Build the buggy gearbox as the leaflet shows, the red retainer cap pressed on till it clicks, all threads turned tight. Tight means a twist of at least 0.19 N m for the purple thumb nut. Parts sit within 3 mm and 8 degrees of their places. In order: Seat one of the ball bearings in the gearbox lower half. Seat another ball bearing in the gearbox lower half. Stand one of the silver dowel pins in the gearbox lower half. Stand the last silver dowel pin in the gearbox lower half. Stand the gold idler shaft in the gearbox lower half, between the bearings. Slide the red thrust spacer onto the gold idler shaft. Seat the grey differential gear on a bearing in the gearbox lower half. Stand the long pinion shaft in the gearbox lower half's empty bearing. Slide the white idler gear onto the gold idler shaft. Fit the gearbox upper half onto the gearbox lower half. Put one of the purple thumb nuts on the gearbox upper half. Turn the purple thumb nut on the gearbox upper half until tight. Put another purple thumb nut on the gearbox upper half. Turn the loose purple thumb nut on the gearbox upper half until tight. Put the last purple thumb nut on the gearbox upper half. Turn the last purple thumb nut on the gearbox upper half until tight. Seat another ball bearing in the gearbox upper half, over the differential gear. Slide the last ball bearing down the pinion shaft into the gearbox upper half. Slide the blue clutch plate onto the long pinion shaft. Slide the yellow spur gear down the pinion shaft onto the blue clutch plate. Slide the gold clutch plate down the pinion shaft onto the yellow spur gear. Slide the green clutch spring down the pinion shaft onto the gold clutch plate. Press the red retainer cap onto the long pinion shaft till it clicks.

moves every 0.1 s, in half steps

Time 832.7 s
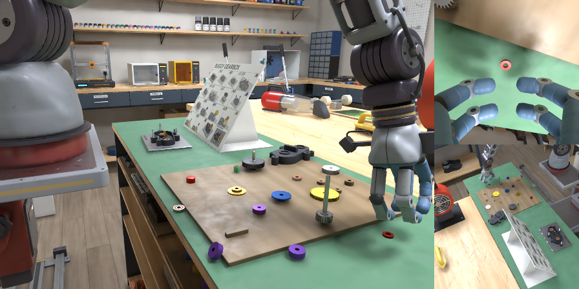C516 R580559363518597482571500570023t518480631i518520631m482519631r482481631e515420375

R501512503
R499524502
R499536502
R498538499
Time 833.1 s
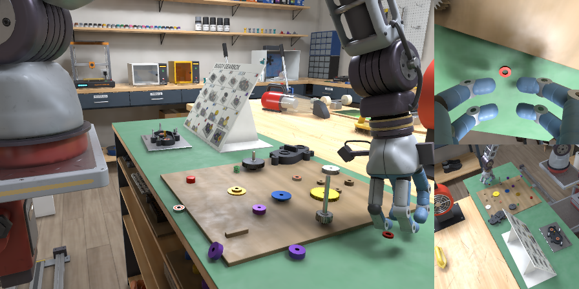C516 R580563364518597482571500570023t518480631i518520631m482519631r482481631e517423375

R500534500
R500524500
R500512500
hold
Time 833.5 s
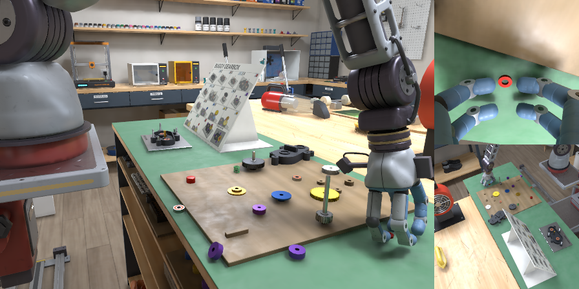C516 R580569364518597482571500570023t518480631i518520631m482519631r482481631e520427375

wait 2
Rt500504500i500497500m500496500r500504500
Rt500506500i500495500m500495500r500505500
Ri500495500m500495500r500505500
Rt500503500i500495500m500495500r500505500
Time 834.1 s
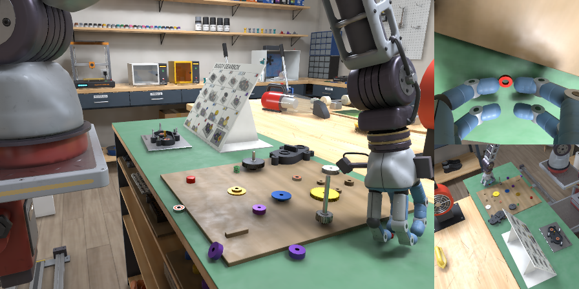C516 R580569364518597482571500570014t518485631i518516631m482515631r482485631e520427375

Rt500503500i500495500m500495500r500505500
Ri500495500m500495500r500505500
Rt500501500i500498500m500495500r500505500
R500502500t500499500i500500499m500495500r500505500
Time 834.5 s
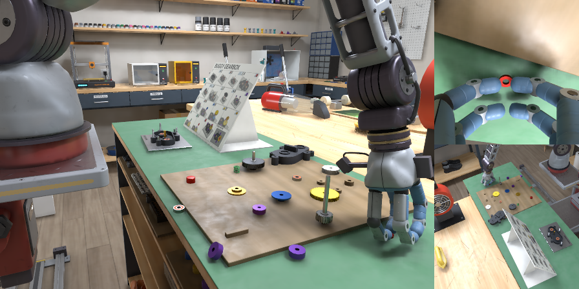C516 R580568364518597482571500570010t518487631i518513631m482510631r482491631e520427375

Ri500500499m500495500r500505500
Rt500502499i500497499m500498499r500502499
Rt500505498i500494498m500496497r500504497
hold
R500500500t500505498i500493497m500496497r500504497
hold
R500498500
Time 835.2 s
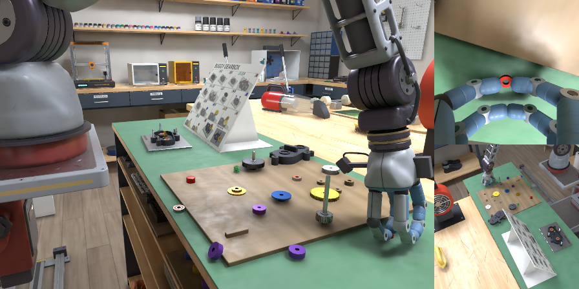C516 R580568364518597482571500570010t518487631i518513631m482506630r482494630e520427375

hold
R500494500
R500490500
R500482500
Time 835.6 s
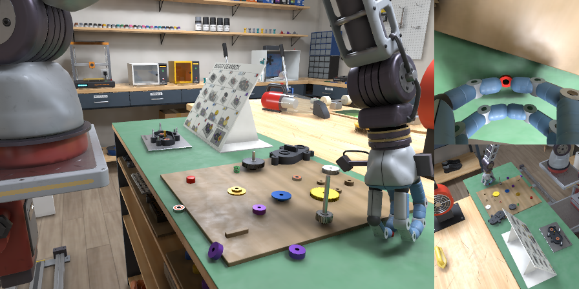C516 R580567364518597482571500570009t518487631i518513631m482506630r482494630e519426375

R500478500
R500480500
R500490500
hold
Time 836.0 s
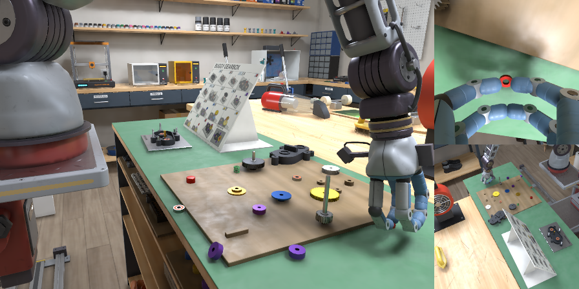C516 R580564364518597482571500570009t518487631i518513631m482506630r482494630e517423375

hold
R498478504
R492454512
R473436533
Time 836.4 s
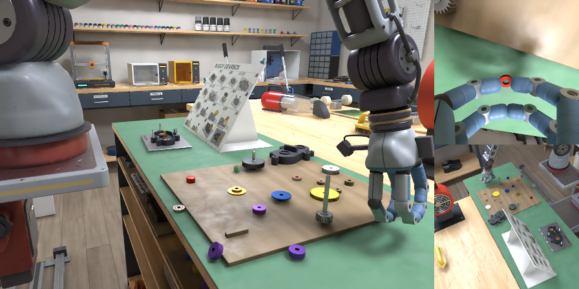C516 R579559365518597482571500570009t518487631i518513631m482506630r482494630e515420375

R452436559
R432448585
R422464598
R414480605
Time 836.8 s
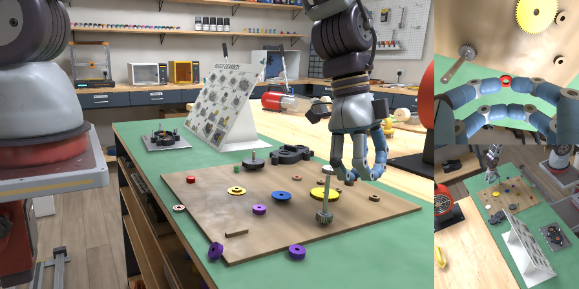C516 R569549378519597482571499570009t518487631i518513631m482506630r482494630e504408385

R413488607
R412496608501500503500
R413500607
R413502607
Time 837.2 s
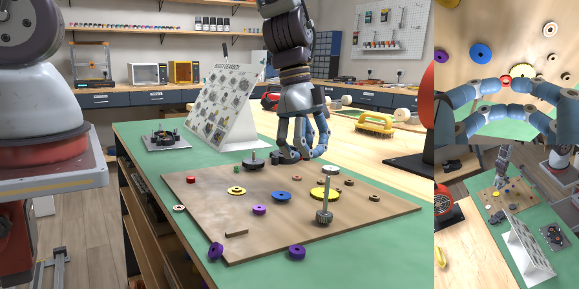C516 R548547404518597482571500570009t518487631i518513631m482506630r482494630e494403398

R413502607
R413500607499498502500
R413502607
R413502607
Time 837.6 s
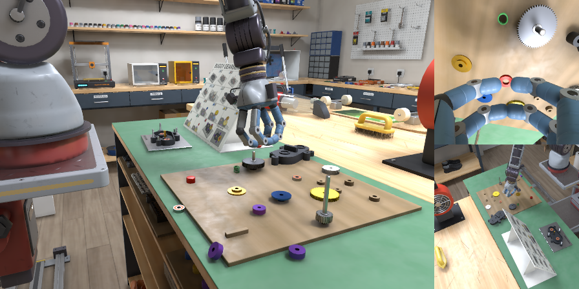C516 R530547426518596481571500571009t518487631i518513631m482506630r482494630e484402413

R413500607
R414500609
R413502607501500503500
R415502607
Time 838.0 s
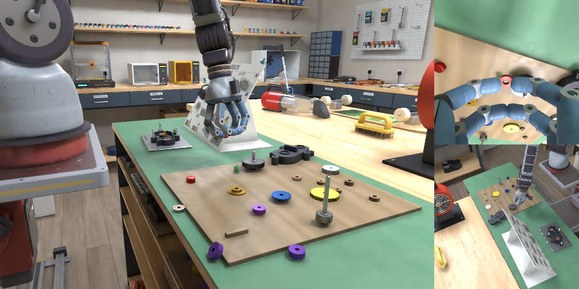C516 R511547449518597481571501571009t518487631i518513631m482506630r482494630e472403426

R415500607
R414500609
R415502607501498503500
R415502607
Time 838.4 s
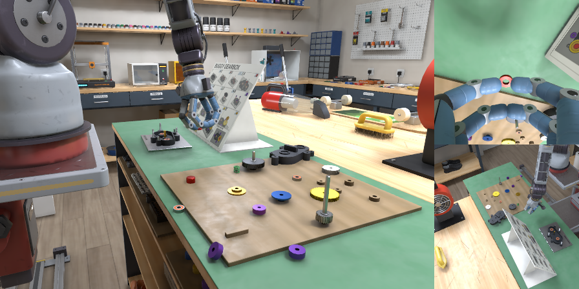C516 R495547469518597481571501571009t518487631i518513631m482506630r482494630e461406438

R415502607
R414506609
R415510607
R421518599
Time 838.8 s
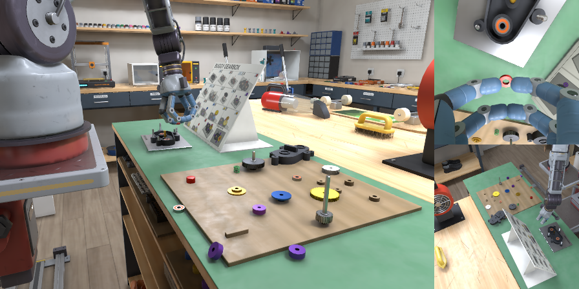C516 R475548495517597482570501571009t518487631i518513631m482506630r482494630e449413449

R432524585
R453532560
R473534533
R489522513
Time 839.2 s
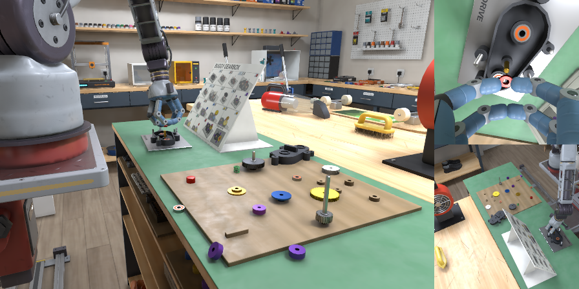C516 R464554508517597482570501571009t518487631i518513631m482506630r482494630e444422458

R496508503
hold
hold
R503504499
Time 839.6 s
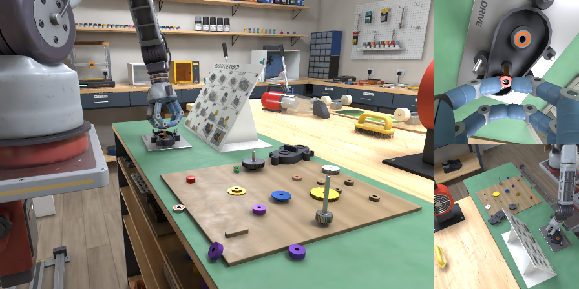C516 R463555509517597482570501571009t518487631i518513631m482506630r482494630e443423459

R504510500
R503512499
R501512498
R500508500
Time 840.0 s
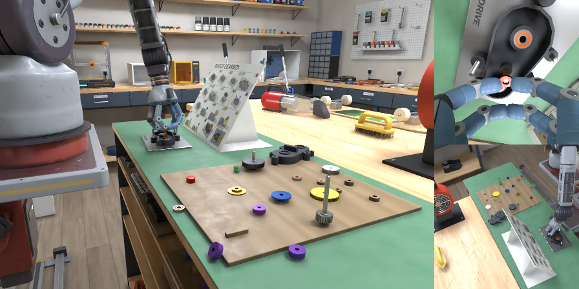C516 R464557508517597482570501571009t518487631i518513631m482506630r482494630e444424460

hold
hold
hold
R500510500
R500522500
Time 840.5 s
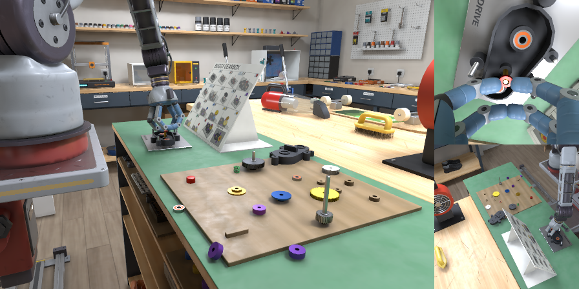C516 R464558508517597482570501571009t518487631i518513631m482506630r482494630e444425460

R500526500
R500522500
R500514500
hold
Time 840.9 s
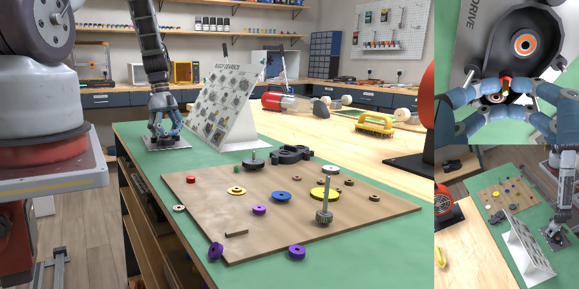C516 R464563508517597482570501571009t518487631i518513631m482506630r482494630e444428462

hold
Rt500502498i500496498m500498499r500502499
Rt500500499i500499500m500499500r500501500
Rt500499500i500501500m500501500r500499500
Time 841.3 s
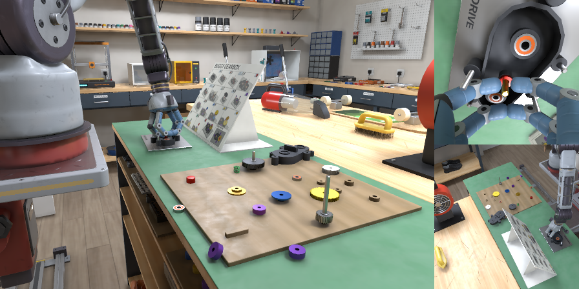C516 R464563509517597482570501571010t518487631i518513631m482507630r482494630e444428462

hold
Rt500498500i500502500m500501499r500499499
Rt500498500i500502500m500501500r500499500
Rt500496500i500505500m500508500r500492500
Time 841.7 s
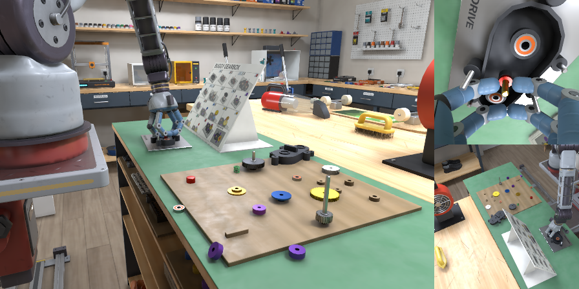C516 R464563508517597482570501571014t518485631i518515631m482508630r482492630e444428462

Rt500495500i500506500m500510501r500489501
Rt500497500i500504500
Ri500503500
Rm500502500
hold
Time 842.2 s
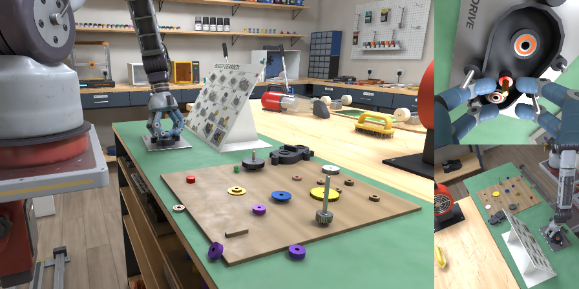C516 R464563508517597482570501571022t518481631i518519631m482518631r482482631e444428462

Ri500501500
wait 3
R500494500i500501500
R500482500
R500466500i500499500
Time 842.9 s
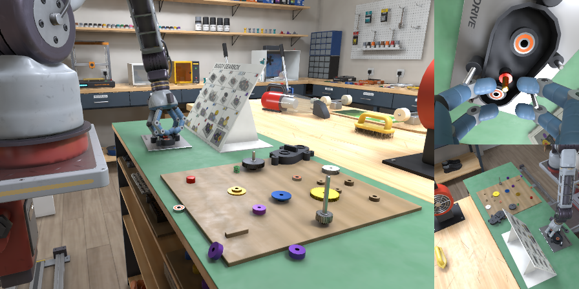C516 R464560509517597482570501571023t518481631i518520631m482518631r482482631e444427461

R500452500
R500446500
R500452500
R500468500
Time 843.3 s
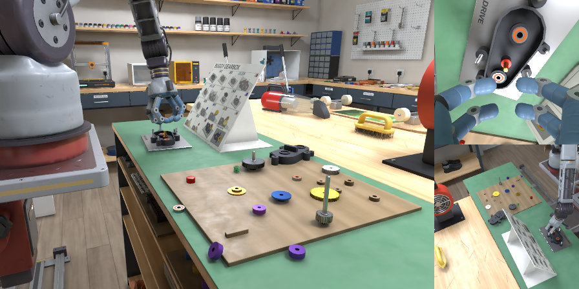C516 R464550508517597482570501571021t518481631i518519631m482518631r482482631e443420457

R500486500
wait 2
Rm500501500
Rt500494506i500506506m500507506r500494506
Rt500479514i500523515m500523515r500477515
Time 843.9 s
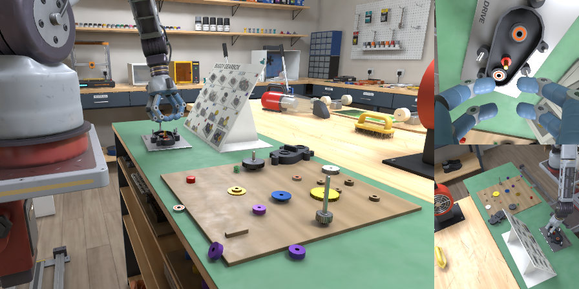C516 R464549508517597482570501571024t518480632i518520632m482520632r482480632e443419456

Rt500460516i500542517m500543517r500457517
Rt500455509i500547509m500547509r500453509
hold
Rt500483498i500516498m500516498r500484498
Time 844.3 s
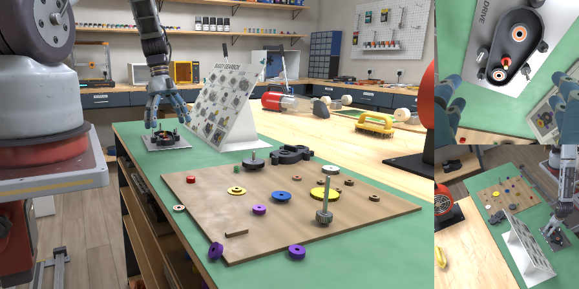C516 R464549508517597482570501571124t518430648i518571648m482571647r482429648e443419456

hold
Rr500498499
R501496498t500504500i500499500m500498500r500502500
R505482494t500509500i500495500m500494500r500505500
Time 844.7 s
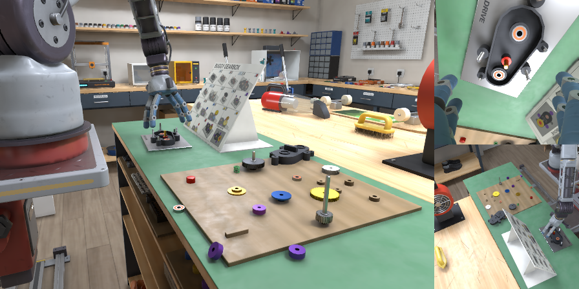C516 R464548508517597482570501571126t518429647i518573647m482573647r482428647e443419456

R514466485500502500500t500511500i500492500m500492500r500508500
R536460462500508500500t500510499i500490499m500491499r500510499
R560464440500512500500t500508499i500490499m500490499r500510499
R579474420500516500500t500506500i500490500m500490500r500510500
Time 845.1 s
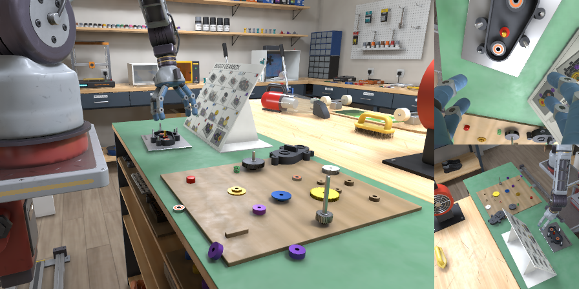C516 R473541499516597481574501567102t518442646i518560647m482560647r482440647e447412449

R586482410500520500500t500505500i500490500m500489500r500510500
R588488405499522497500t500504500i500489500m500489500r500511500
R588494405499524497500t500505500i500489500m500488500r500511500
R590498406498526499500t500507500i500489500m500489500r500512500
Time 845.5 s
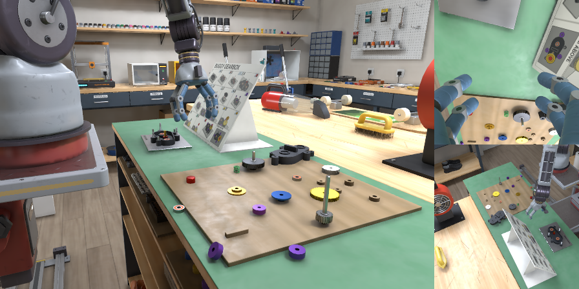C516 R489539482513597480583500556086t518447646i518549647m482549647r482451647e458405439

R590500406498526499500t500508500i500489500m500489500r500512500
R590500406498524499500t500508500i500488500m500489500r500512500
R590502406498524499500t500508500i500488500m500488500r500512500
R590506406498522499500t500508500i500488500m500488500r500512500
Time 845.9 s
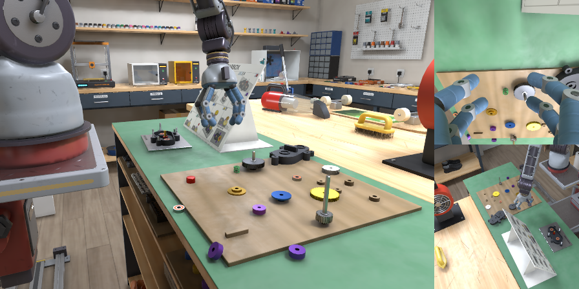C516 R511539459509597477593501538060t518458646i518534647m482534647r482467647e470403429

R587508409499520497500t500509500i500488500m500488500r500512500
R580514417499518497500t500510500i500488500m500488500r500512500
R569522427498514499500t500510500i500488500m500489500r500511500
R549530450498510499500t500511500i500495500m500495500r500505500
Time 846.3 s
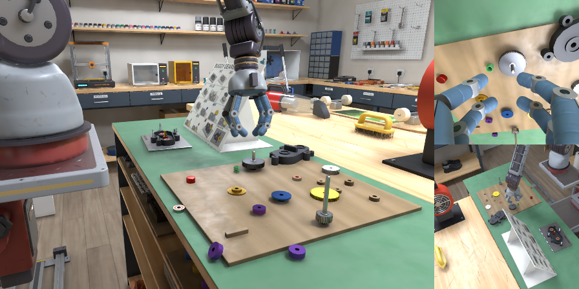C516 R527543442506597475596501526034t518470646i518520647m482520647r482480647e481405421

R530530470t500511500i500495500m500496500r500504500
R512518488501502498500t500511500i500498500
Rt500501500i500494499m500494499r500506499
R500500500t500503499i500491497m500490497r500509497
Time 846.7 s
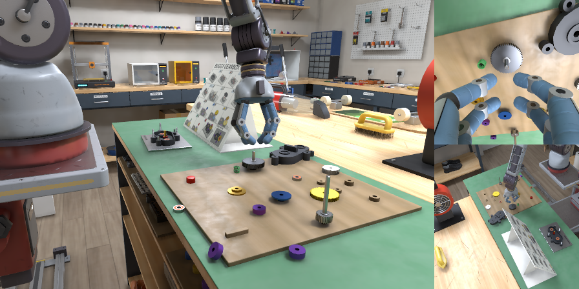C516 R529546439506597475597500525020t518480646i518517647m482517647r482483647e485407421

Rt500502500i500501500m500499500r500499500
R500502500t500503500i500499500m500499500r500500499
R499512502t500499500i500505501m500505501r500495501
R499524502t500499501i500502501r500498501
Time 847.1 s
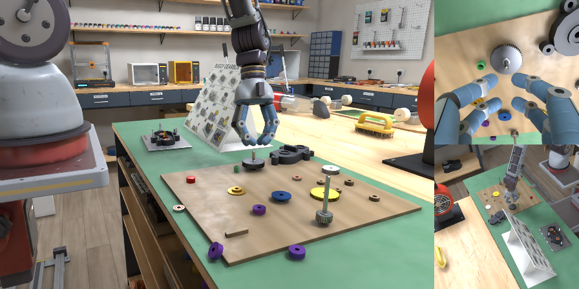C516 R529548440506597475597500525018t518481646i518515646m482515646r482485646e486408421

R502534501t500502500r500498501
R502538501i500501500
R502534501t500502500
R499524502
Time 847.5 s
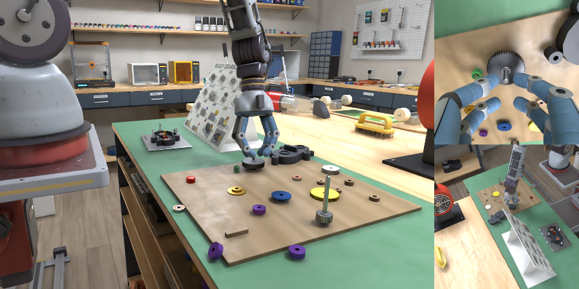C516 R529555440506597475597500525017t518483647i518516646m482517646r482484646e489412424

R499512502
R500504500
hold
hold
Rt500502500i500499500m500499500r500501500
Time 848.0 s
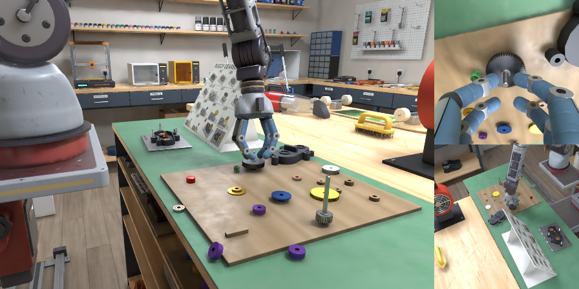C516 R529556440507597475597500525017t518483647i518517646m482517646r482484646e490413425

Rt500505500i500496500m500496500r500504500
Rt500505500
Rt500505500i500496500m500496500r500505500
Rt500505500i500496500m500496500r500505500
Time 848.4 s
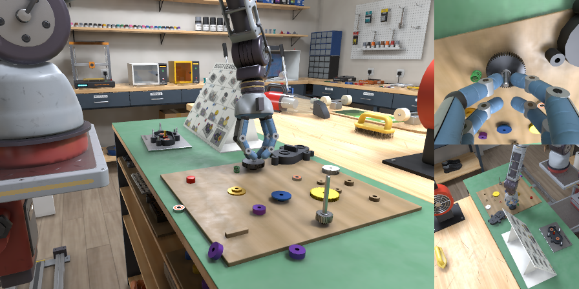C516 R529556440507597475597500525007t518489647i518513646m482513646r482488646e490413425

Rt500505500i500496500m500496500r500505500
Rt500501500i500495500m500496500r500505500
Ri500501500m500496500r500505500
Ri500501499m500496500r500504500
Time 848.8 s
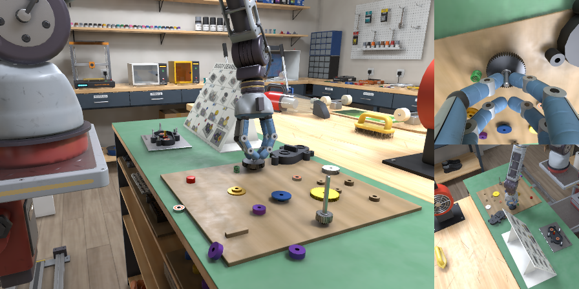C516 R529556440506597475597500525006t518490647i518511647m482508646r482494647e490413425

Rm500496500
Rt500504498i500494498m500497498r500504498
Rt500508497i500488497m500492496r500509496
Rt500511495i500484494m500487493r500514492
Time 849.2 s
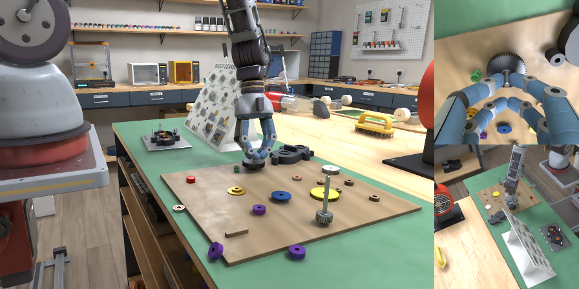C516 R529556440506597475597500525003t518491647i518510646m482507646r482495646e490413425

Rt500511495i500485494r500514493
Rt500511495i500485493m500487494
R500492500
R500484500
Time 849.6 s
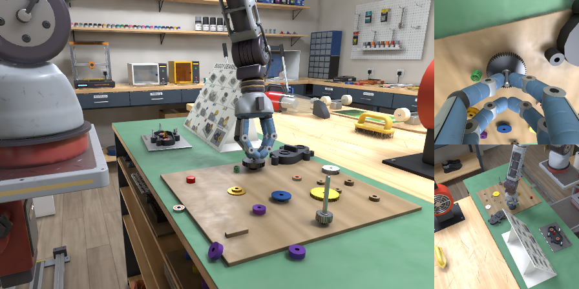C516 R529556440506597475597500525002t518491647i518510646m482507646r482496646e490413425

R500476500
R500476500
R500482500
hold
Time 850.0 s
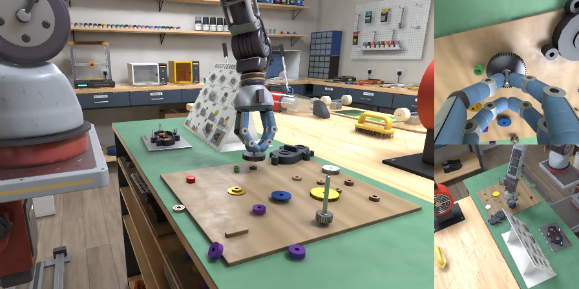C516 R529551440507597475597500525002t518491647i518510646m482507646r482496646e488410423

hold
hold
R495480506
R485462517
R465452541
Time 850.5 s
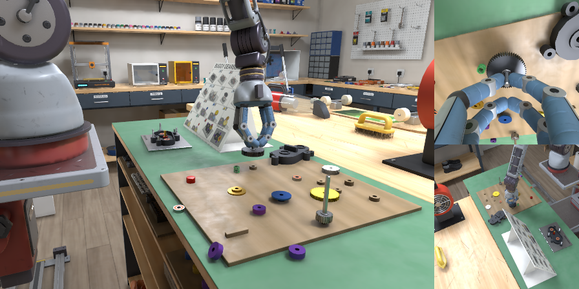C516 R528547441507597476597500525002t518491647i518510646m482507646r482496646e485408422

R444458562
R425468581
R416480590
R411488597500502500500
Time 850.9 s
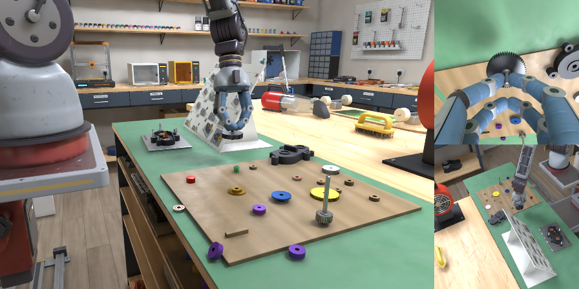C516 R514541457507597475597499525002t518491647i518510646m482507646r482496646e474405428

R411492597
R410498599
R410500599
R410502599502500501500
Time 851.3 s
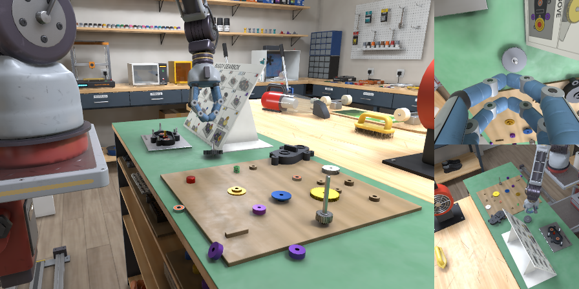C516 R495539478507597475597499524000t518495645i518506645m482507646r482496646e463407438

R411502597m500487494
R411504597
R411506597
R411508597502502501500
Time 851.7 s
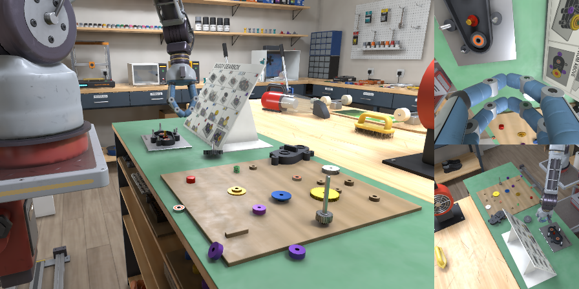C516 R476540498507597476597499524000t518495645i518506645m482507646r482496646e452413449

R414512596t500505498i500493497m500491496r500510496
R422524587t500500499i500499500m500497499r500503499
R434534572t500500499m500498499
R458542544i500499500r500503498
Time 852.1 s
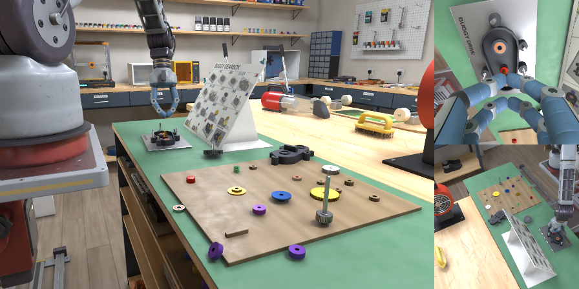C516 R459545517507597476597499523000t518493645i518507645m482508646r482495646e444424460

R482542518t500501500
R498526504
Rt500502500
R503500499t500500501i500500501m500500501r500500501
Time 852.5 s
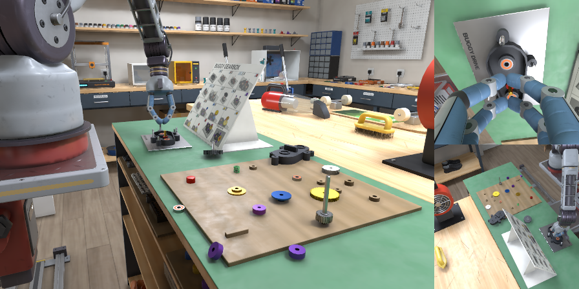C516 R457550519507597476597499523000t518493646i518507646m482508646r482495646e443428463

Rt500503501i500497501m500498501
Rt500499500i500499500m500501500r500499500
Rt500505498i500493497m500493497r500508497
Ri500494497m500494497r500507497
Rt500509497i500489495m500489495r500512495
